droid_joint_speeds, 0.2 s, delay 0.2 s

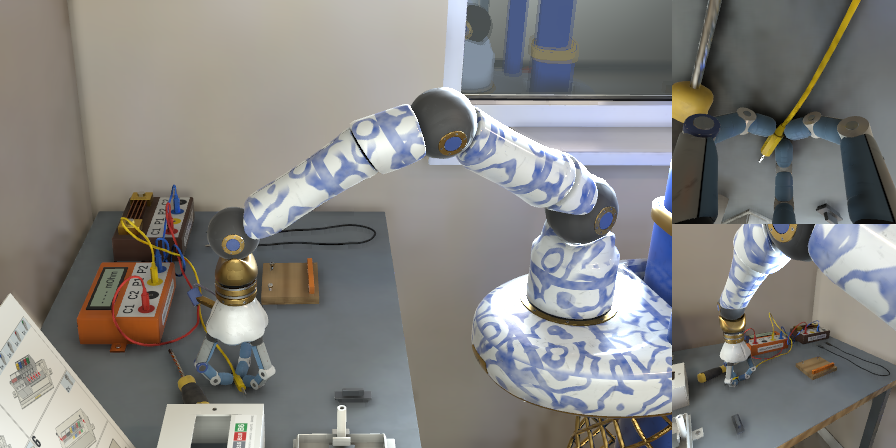R joints -18 50 -23 78 21 55 163, 616 36 -2, 0 0 -100, -99 -13 0, 13, tips 0 -18 132, 8 5 132, -15 9 132. Torso joints 455. Base. Camera 757 1198 833, -22 -87 -44, -97 24 1

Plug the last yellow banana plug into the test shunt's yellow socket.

[0.00, 0.00, 0.00, 0.00, 0.00, 0.00, 0.00, 1.00, 0.000, 0.005, -0.003, -0.007, -0.005, -0.003, 0.006, -0.003, -0.005, 0.000, 0.000, 0.000, 0.00]
